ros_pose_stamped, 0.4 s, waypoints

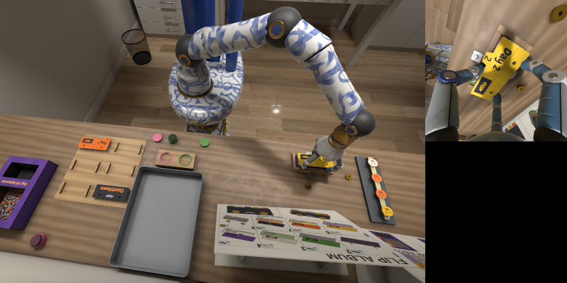R 350 510 49, 1 -1 -100, 100 0 1, 79, tips 0 -33 147, 46 30 146, -46 29 146. Base. Camera 682 168 746, -47 -8 -88, -12 99 -2
pose: {position: {x: 0.3499, y: 0.5098, z: 0.0494}, orientation: {x: 0.708, y: 0.707, z: 0.001, w: 0.005}}
gripper: {position: 0.0786}
thumb: {thumb_x: 0.0000, thumb_y: -0.0328, thumb_z: 0.1466}
index: {index_x: 0.0458, index_y: 0.0295, index_z: 0.1465}
middle: {middle_x: -0.0459, middle_y: 0.0295, middle_z: 0.1465}
base: {forward: 0.0000, left: 0.0000, turn_left: 0.000}

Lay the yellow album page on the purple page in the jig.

pose: {position: {x: 0.3499, y: 0.5096, z: 0.0439}, orientation: {x: 0.711, y: 0.704, z: 0.001, w: 0.005}}
gripper: {position: 0.0637}
thumb: {thumb_x: 0.0000, thumb_y: -0.0286, thumb_z: 0.1453}
index: {index_x: 0.0459, index_y: 0.0263, index_z: 0.1466}
middle: {middle_x: -0.0454, middle_y: 0.0266, middle_z: 0.1466}
base: {forward: -0.0001, left: 0.0001, turn_left: 0.000}
